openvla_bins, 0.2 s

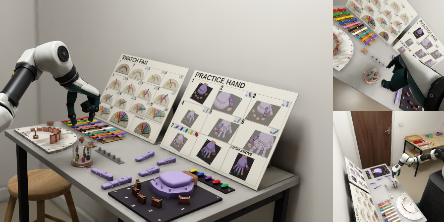R -250 23 1249, -5 96 26, 70 -15 70, 26, tips 15 19 124, 15 75 125, 6 44 74, -10 40 66, -21 39 60. Base. Camera 509, 5 -96 -26

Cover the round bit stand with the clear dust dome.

130 123 120 128 128 128 68 128 128 128 128 128 128 128 128 128 128 128 128 128 128 128 128 128 128
